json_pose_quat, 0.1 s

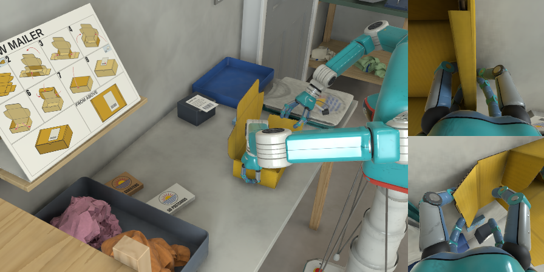R 422 -214 855, 39 47 -80, 69 42 58, 77, tips 0 -46 123, 44 0 123, 0 45 123, -41 0 123. L 455 134 809, 0 0 -100, -69 72 0, 11, tips 0 6 118, 18 0 118, 0 -18 117, -5 0 119. Base. Camera 115 1286 1868, 33 -73 -59, -91 -42 1
{"right": {"position": [0.422, -0.214, 0.855], "rotation": [0.067, 0.438, 0.840, 0.312], "gripper": 0.077, "thumb": [0.000, -0.046, 0.123], "index": [0.044, 0.000, 0.123], "middle": [0.000, 0.045, 0.123], "ring": [-0.041, 0.000, 0.123]}, "left": {"position": [0.455, 0.134, 0.809], "rotation": [0.001, 0.374, -0.928, -0.002], "gripper": 0.011, "thumb": [0.000, 0.006, 0.118], "index": [0.018, 0.000, 0.118], "middle": [0.000, -0.018, 0.117], "ring": [-0.005, 0.000, 0.119]}, "base": [0.000, 0.000, 0.000]}

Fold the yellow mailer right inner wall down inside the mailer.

{"right": {"position": [0.433, -0.217, 0.856], "rotation": [0.015, 0.536, 0.799, 0.270], "gripper": 0.076, "thumb": [0.000, -0.045, 0.123], "index": [0.045, 0.000, 0.123], "ring": [-0.029, 0.000, 0.121]}, "left": {"position": [0.453, 0.132, 0.796], "rotation": [0.004, 0.371, -0.929, -0.004], "gripper": 0.000, "thumb": [0.000, -0.007, 0.109], "index": [-0.002, 0.000, 0.107], "middle": [0.000, -0.004, 0.112], "ring": [0.020, 0.000, 0.099]}}
